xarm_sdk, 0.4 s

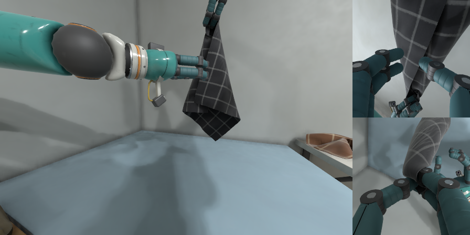R 559 -137 427, 31 20 -93, -95 4 -31, 0, tips 0 2 141, 12 1 146, -12 6 149. L 511 -91 268, 49 -87 0, 87 49 0, 21, tips 0 19 145, 12 -18 147, -12 -19 147. Base. Head -5 8. Camera 194 -8 197, 99 -9 -14, -9 -100 0
right.set_servo_cartesian([559.1, -136.6, 427.1, -161.8, 11.7, -88.4])
right.set_gripper_position(0)
right.move_thumb(0.0, 2.1, 141.5)
right.move_index(11.5, 0.5, 146.5)
right.move_middle(-11.5, 5.8, 148.8)
left.set_servo_cartesian([511.4, -91.2, 267.8, -67.2, 89.7, -127.8])
left.set_gripper_position(140)
left.move_thumb(0.0, 19.4, 145.4)
left.move_index(11.5, -18.1, 147.0)
left.move_middle(-11.5, -18.7, 147.1)
base.move(0.0, 0.0, 0.0)
head.move(-5.0, 8.1)

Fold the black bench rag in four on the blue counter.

right.set_servo_cartesian([559.1, -136.6, 427.1, -161.8, 11.6, -88.4])
right.set_gripper_position(1)
right.move_thumb(0.0, 22.2, 127.7)
right.move_index(11.5, -20.8, 133.0)
right.move_middle(-11.5, -21.4, 132.8)
left.move_thumb(0.0, 19.7, 145.5)
left.move_index(11.5, -18.0, 147.0)
left.move_middle(-11.5, -18.6, 147.1)
base.move(0.1, 0.0, 0.0)
